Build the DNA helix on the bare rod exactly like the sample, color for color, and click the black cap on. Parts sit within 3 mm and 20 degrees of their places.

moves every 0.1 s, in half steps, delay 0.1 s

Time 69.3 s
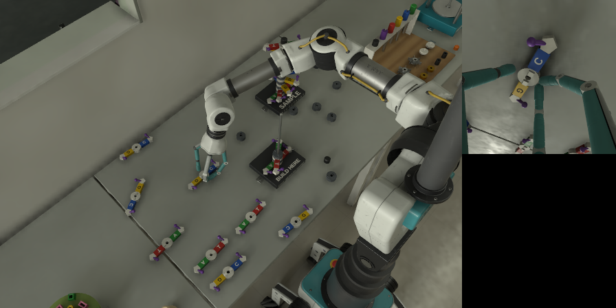C557 R464785419478595479569500427028t500453699i506503700m494504699e559690466

hold
hold
Rt500511500
hold
Rt500508500
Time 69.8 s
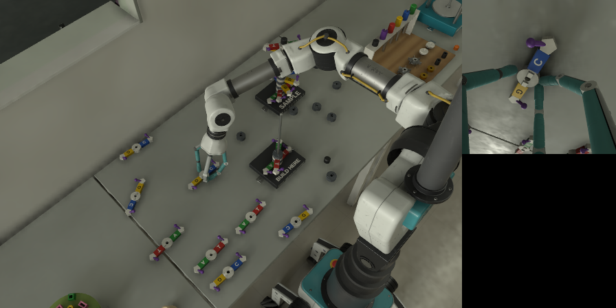C557 R464785419478595479568500427024t500460699i506504700m494504699e559690465

Rt500506500m501499500
Rt500508501i499498500m501498501
Rt500509500i499497499m502496500
Rt500509499i498495499m503494499
Rt500509498i498493498m503492498
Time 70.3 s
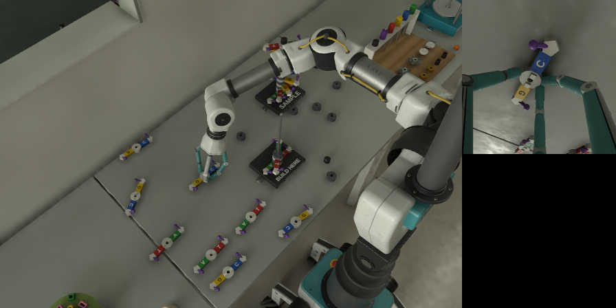C557 R464785419478595479569500427022t500464701i506505700m494505701e559690465

Rt500509497i498492498m504491497
hold
hold
hold
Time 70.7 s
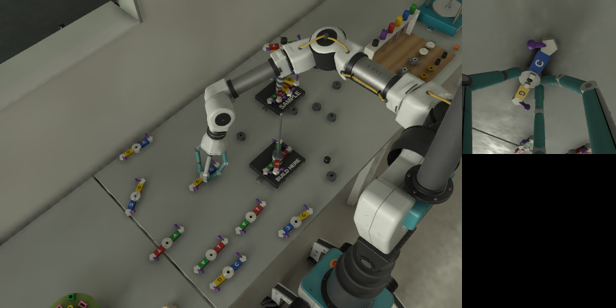C557 R464785419478595479569500427021t500464699i506503700m494504700e559690465

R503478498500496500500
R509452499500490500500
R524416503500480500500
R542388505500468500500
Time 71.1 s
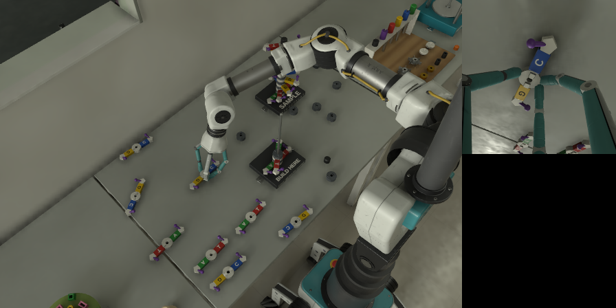C557 R465782419479595478571500429021t500463699i507503700m494504700e560689466

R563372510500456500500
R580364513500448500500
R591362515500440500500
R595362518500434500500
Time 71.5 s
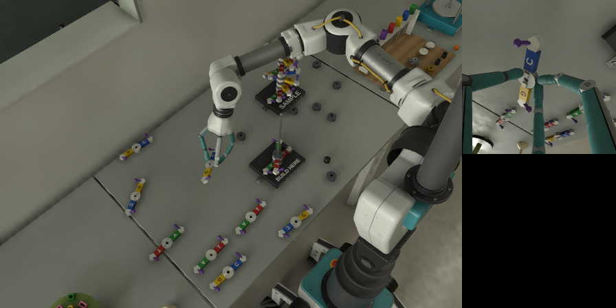C557 R475762421484595474585500448014t500471698i506498699m495499699e568680471

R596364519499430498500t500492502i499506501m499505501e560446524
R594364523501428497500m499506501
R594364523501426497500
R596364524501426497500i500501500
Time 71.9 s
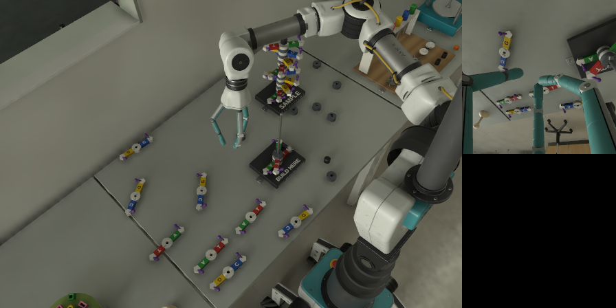C557 R491740424495595470599500483019t500465700i506503700m494503700e578671476

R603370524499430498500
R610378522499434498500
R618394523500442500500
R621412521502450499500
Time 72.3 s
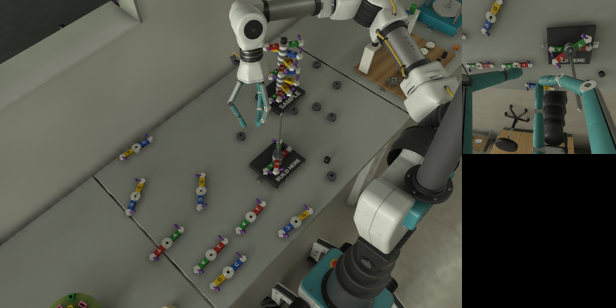C557 R509720429506595470598501522020t500464700i506503700m494503700e587664477

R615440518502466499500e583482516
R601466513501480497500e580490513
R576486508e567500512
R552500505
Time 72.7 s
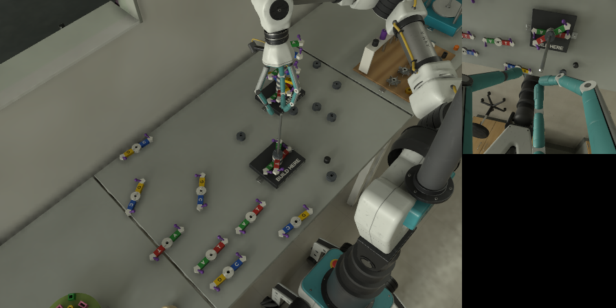C557 R527710432511596473592501539020t500464700i506503700m494503700e599660480

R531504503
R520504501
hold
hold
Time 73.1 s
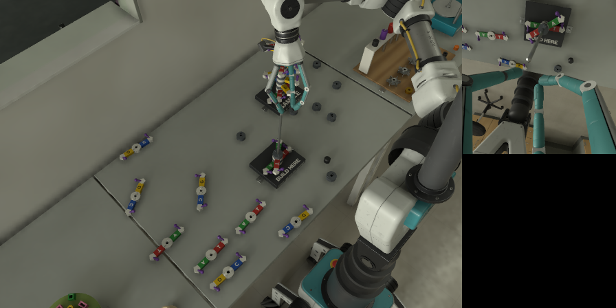C557 R533711433512595473592500540020t500464700i506503700m494503700e606661481

hold
hold
R500480493500494500500t500509500i517510500m483510500
R499460484500488500500t500507500i519511500m481511500
R495442457500476500500t500504500i515509500
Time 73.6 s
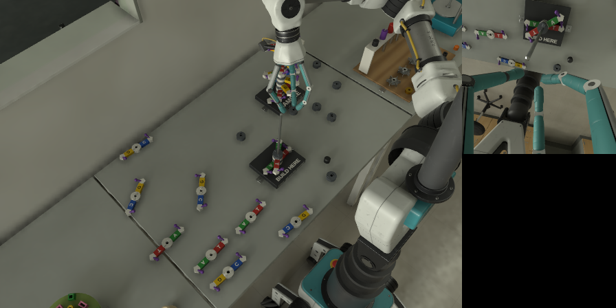C557 R533710433513595473591500541031t500470700i515508700m485509700e606661481

R491438426500464500500
R485454394500450500500
R481480370500440500500e399470465
R479514364500434500500e387490463
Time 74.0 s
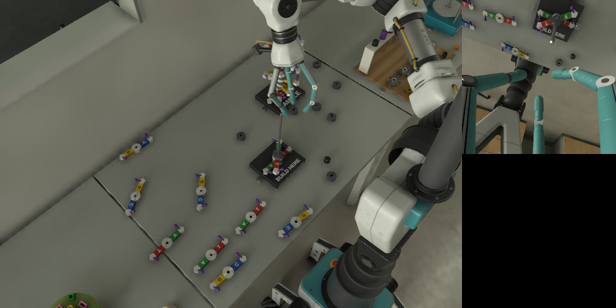C557 R532702422518595476581500559045t500471700i525514700m475514700e597656478

R479544371500432500500e386506462
R480572390500430500500e391528465
R481592409500430500500
R485608428500430500500
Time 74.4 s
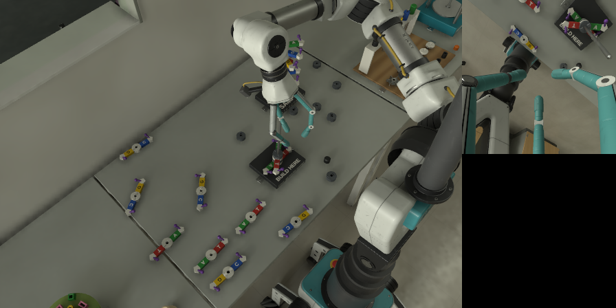C557 R529709403526595485553499585045t500471700i525514700m475514700e578655472

R485614440498430501500
R489620449498428501500e424564467
R491624455498428501500e430564465
R497628456500428500500e436566466
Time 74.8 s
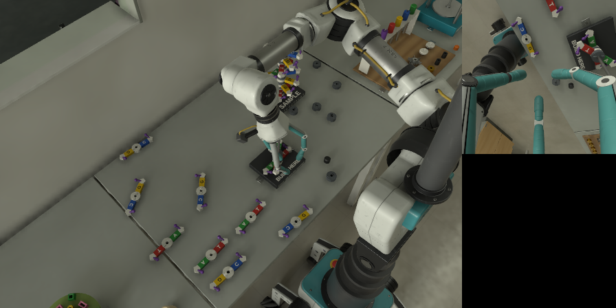C557 R527728394530595496516500599045t500471700i525514700m475514700e563664466

R504632456500430500500e442564465
R512634453500430500500e442570462
R519634450500430500500e446568460
R525632449500434500500e451570461
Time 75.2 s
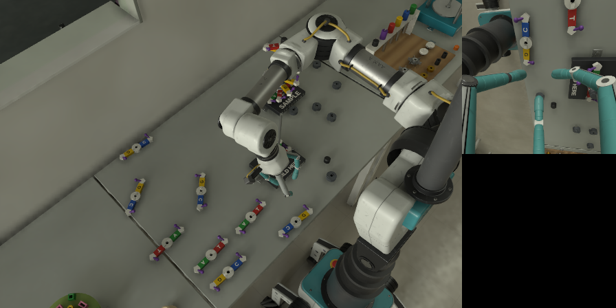C557 R527749388530595507476500597045t500471700i525514700m475514700e552674459

R528624452498440501500e458564461
R526608460498452501500
R521588471498464501500
R514564481500476500500
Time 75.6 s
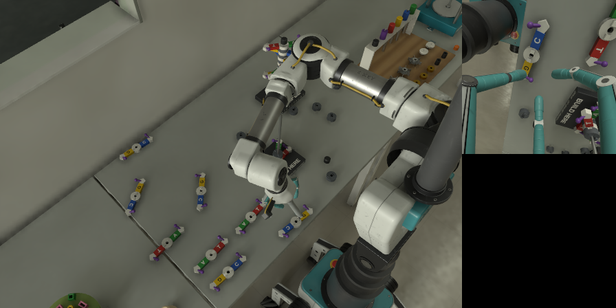C557 R531769382526595516447500585045t500471700i525514700m475514700e544684452

R507546488500486500500
R504528492500492500500
R501518497
hold
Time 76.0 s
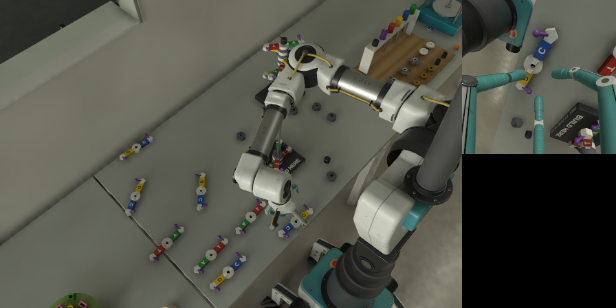C557 R532776380524595518440500580045t500471700i525514700m475514700e542689449

R501504497501498502500
R501500497
hold
R499498498500500500500
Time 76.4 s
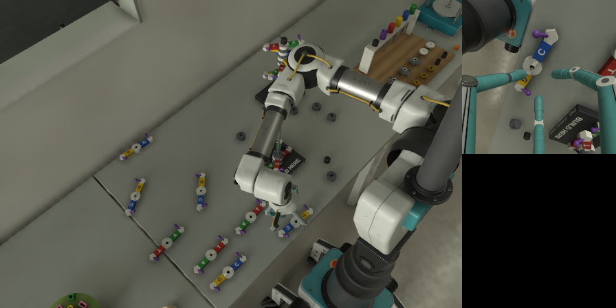C557 R532777380524595519439500579045t500471700i525514700m475514700e542690449

hold
hold
Rt500485500i490495500m512493500
Rt500484500i490494501m510494501
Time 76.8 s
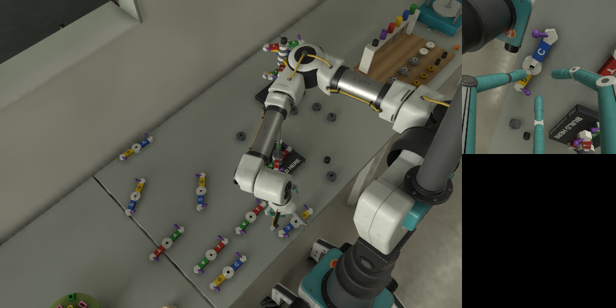C557 R532777381524595518439500579045t500470700i525514700m476514700e542690449

Rt500486500i490494501m511494501
Ri488493499m511494499
Rt500498500
hold
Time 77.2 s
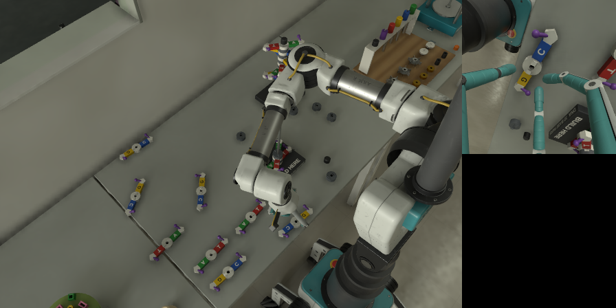C557 R532777380524595518439500579032t500453700i509505700m492505700e542690449

Ri498499500
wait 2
R501504497
R501512497
R499522496
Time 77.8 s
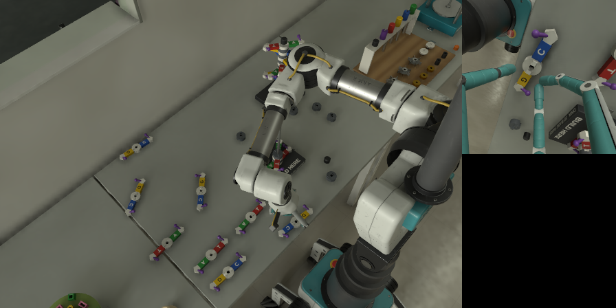C557 R532778381524595518439500579028t500453700i506503700m494503699e542690449

R499528496
R501532497
R501530497
R501524497
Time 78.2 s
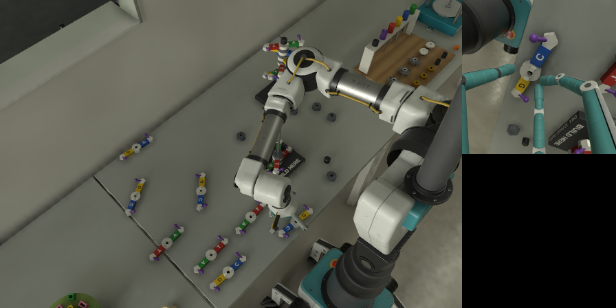C557 R532782380524595518439500579028t500453700i506503700m494503699e542692449

R501516497
R501510497
hold
hold
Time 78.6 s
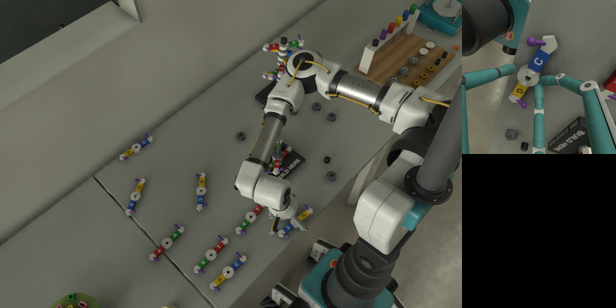C557 R532785380524595519439500579028t500453700i506503700m494503699e542694448

hold
hold
Rt500511500
hold
hold
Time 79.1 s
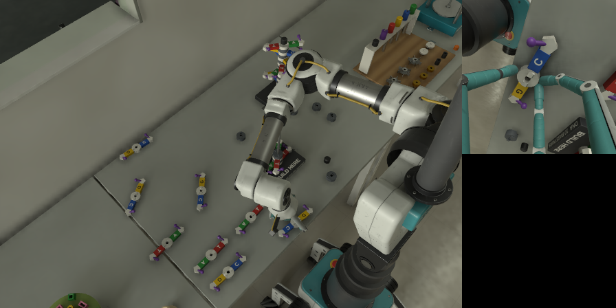C557 R532785380524595518439500579024t500460700i506504700m494504700e542695448

Rt500506499
Rt500508499i499498499m501498500
Rt500510499i499496499m502497500
Rt500510498i498494498m502495499
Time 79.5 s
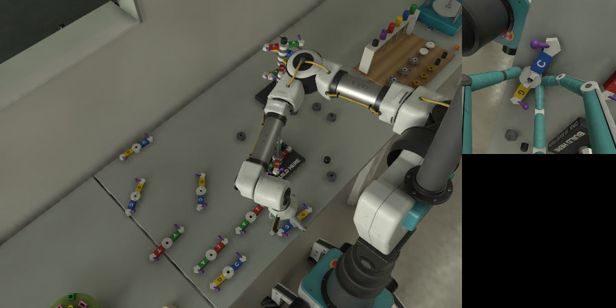C557 R532785380524595518439500579022t500464700i506505700m494505700e542695448

Rt500510498i498493498m503494498
Ri498491498m504492497
hold
hold
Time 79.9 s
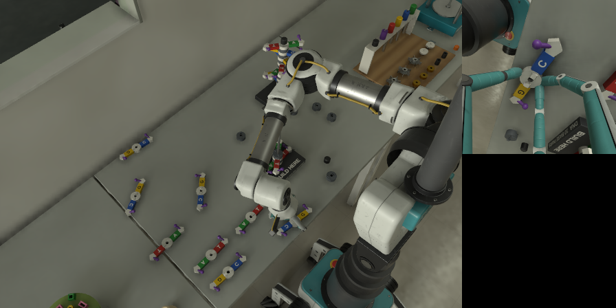C557 R532785380524595518439500579021t500464699i506505700m494504700e542695448

R501480497500506500500
R502456499500512500500
R504422502500524500500
R506394505500534500500
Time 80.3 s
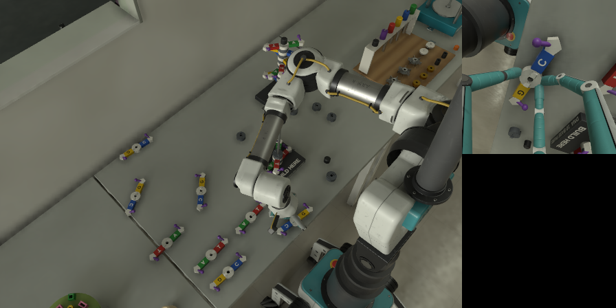C557 R532782380524595517442500581021t500464699i506504700m495504700e542693449

R508370509500548500500
R512358511500556500500
R514354517502564499500
R516356523502568499500
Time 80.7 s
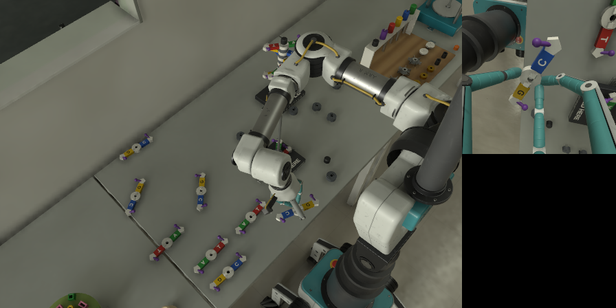C557 R534762382527596510465500594021t500464699i506504700m495504700e547685455

R515362533501570497500
R514368539499570498500e580434557
R514378549499570498500e589436555
R512386557502570499500
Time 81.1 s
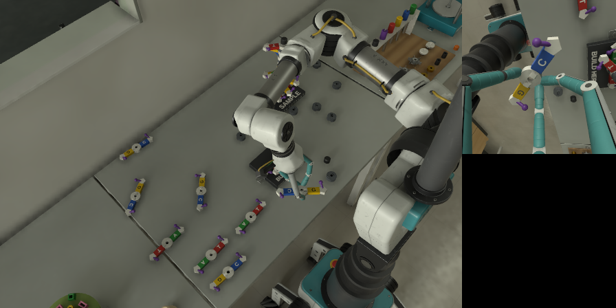C557 R536740387530595499503500600021t500464699i506504700m495504700e557674463

R510396568502570499500
R509404576502570499500
R507414588500570500500
R504422594500570500500
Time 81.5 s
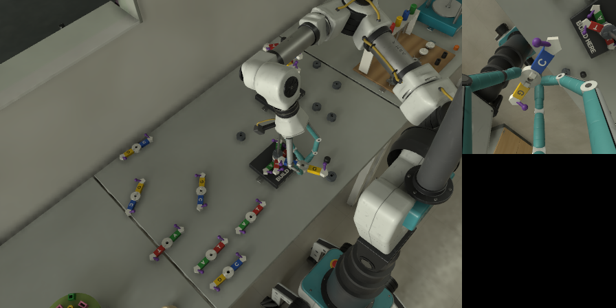C557 R538723397527595488541500591021t500464699i506504700m495504700e573665472

R501428604500570500500
R494436608502568499500e610482529
R487446611502566499500e598488523
R481460607502560499500e581492515
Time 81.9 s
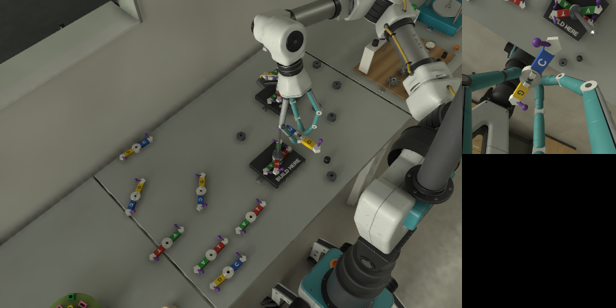C557 R537712414520595478573500569021t500464699i506504700m495504700e592661479

R481482596500544500500e561504511
R482498580500528500500
R486510558
R491510540502506499500
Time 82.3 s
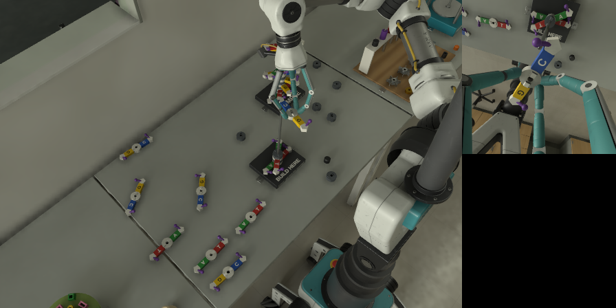C557 R534709429515595473587501549021t500464699i506504700m495504700e603661481

R494508523
R496504512
hold
R498500501
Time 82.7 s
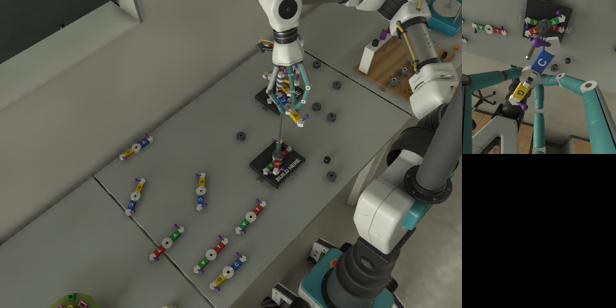C557 R533711433515595473588500548021t500464699i506504700m495504700e604662481

hold
hold
R489500495506500501500
R479500495510500500500
R471502493513500501500
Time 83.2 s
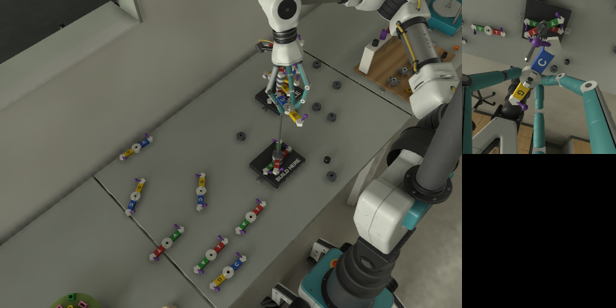C557 R532711434514596475588499548021t500464699i506504700m495504700e603662481

R471504493512500499500
R479508495
R488510496506500501500
R493512497
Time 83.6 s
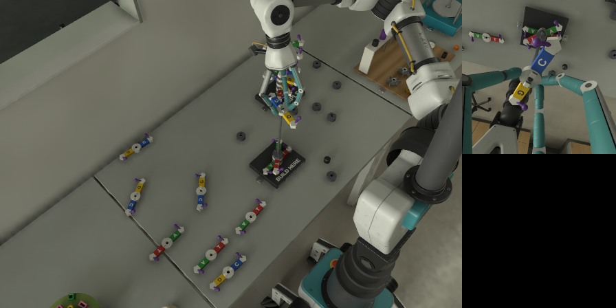C557 R528712434515597480588496548021t500464699i506504700m495504700e598660480

R498514497
R501516497
R501518497
R501524497
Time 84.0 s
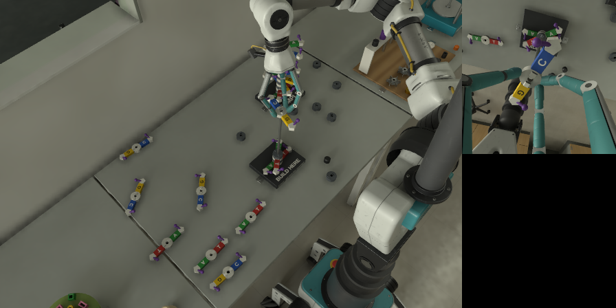C557 R528715434514597481588497548021t500464699i506504700m495504700e598661480

R501534497
R501550497499500498500
R499566498495500496500
R497588499492500496500
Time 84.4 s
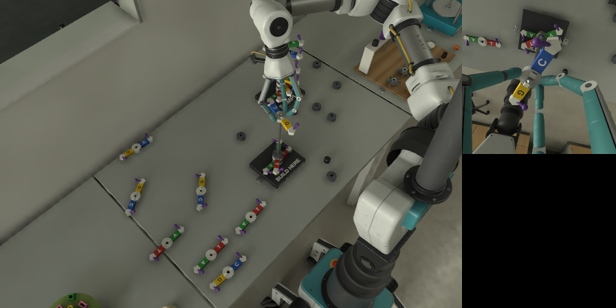C557 R528721434515597481588496548021t500464699i506504700m495504700e598664481

R498606501492500496500e502558511
R500622500e504560509
R499632498496500498500e503562508
R501630497
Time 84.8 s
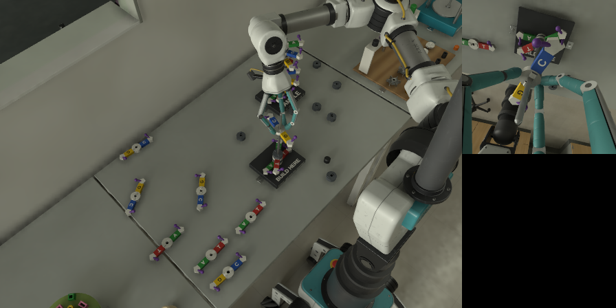C557 R528739434517596477588496548021t500464699i506504700m494504700e598672482

R501622497
R501606497
R501588497
R501568497
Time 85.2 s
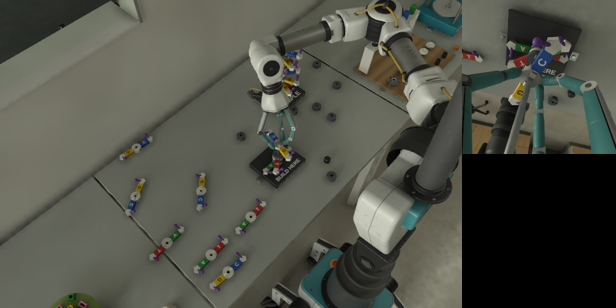C557 R528758434518595476588496548021t500464699i506504700m494504700e598682483

R501550497
R501534497
R501522497
hold
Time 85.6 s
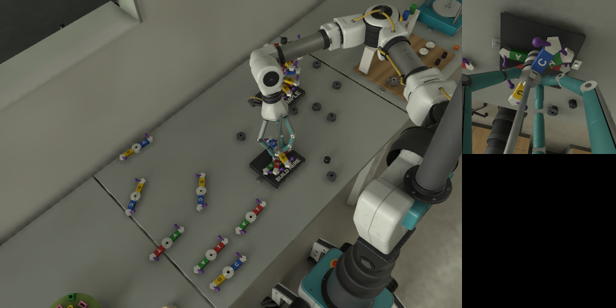C557 R528767434518595476588496548021t500464699i506504700m494504700e597687483

hold
hold
Rt500490500i499499500m500499500
Rt500483500
Rt500481500i498498500
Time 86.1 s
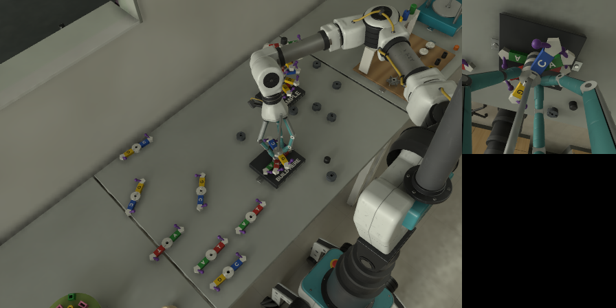C557 R528767434517595476588496548022t500462699i506504700m494503700e597688483

Rt500495500i498498499m502499499
Rt500506500m503499498
Rt500509500i499497499
Ri499497499m504499498
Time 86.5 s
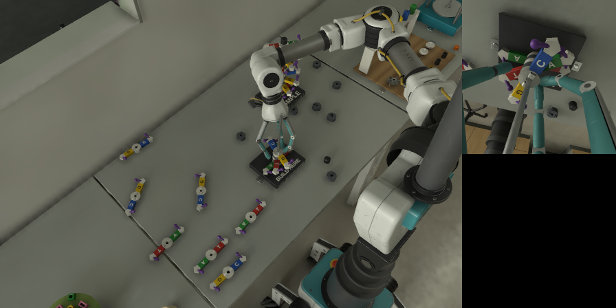C557 R528768434517595476588496548030t500449700i505503700m494503700e597688483

hold
hold
R503496501
R507492503
R506478508i499500500m500500501
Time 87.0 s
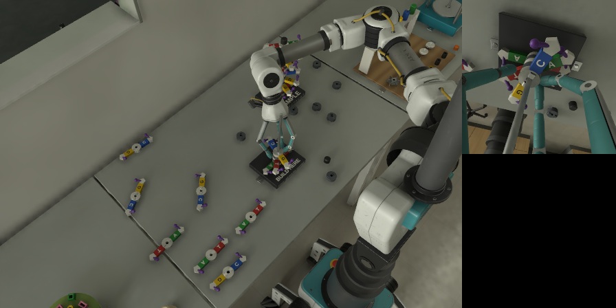C557 R528768434517595476588496548026t500454700i506503699m495504699e598688483

R502462513i499501500m499500501
R504440531t500499500e522468504
R513422551
R542420575
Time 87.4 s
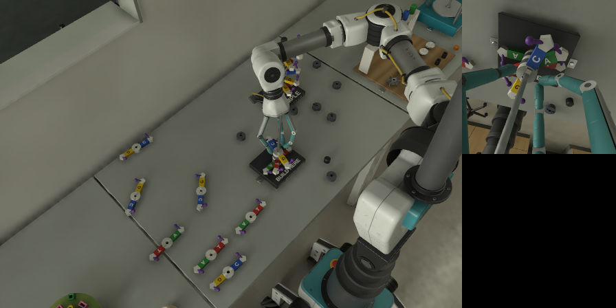C557 R528763437517595476588496548027t500454700i506503700m494503700e599685483

R572430591498500501500
R602452600
R622470600
R633486595e649498490
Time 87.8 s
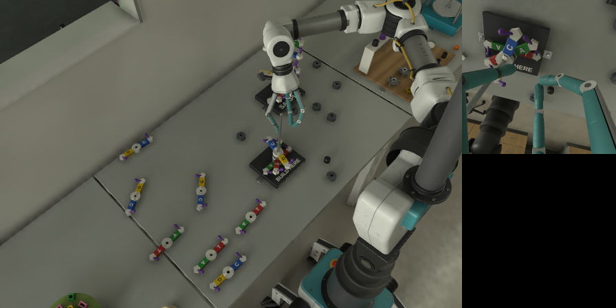C557 R538752450516595475588497548027t500453699i506503700m494503700e613680485

R638498592500500500500e647504481
R640508591e642504473
R638516592500498500500
R631522599500490500500
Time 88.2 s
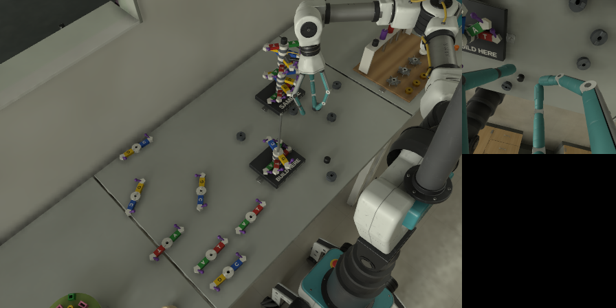C557 R559751466516596475588498548027t500453699i506503700m494503700e637681482

R621528606500480500500
R605532617500466500500
R587536627500454500500
R568542638500442500500
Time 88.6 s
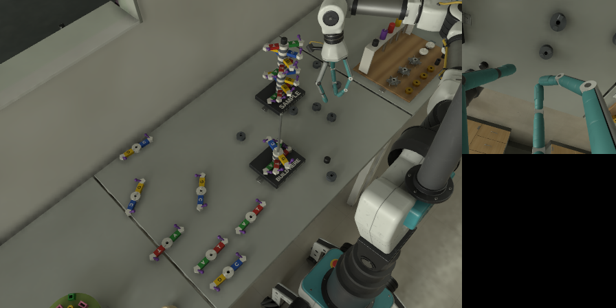C557 R579755484517595476583499555027t500453699i506503700m494503700e653683477

R550546643500436500500
R531552641500434500500e450502520
R517558634502438499500
R508560611502446499500
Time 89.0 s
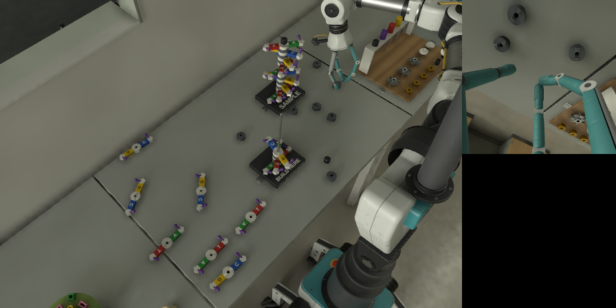C557 R589763507524595481561501579027t500453699i506503700m494503700e650684478

R503560585503458501500
R500552553503470501500
R499540530503482501500
R499526513503488501500
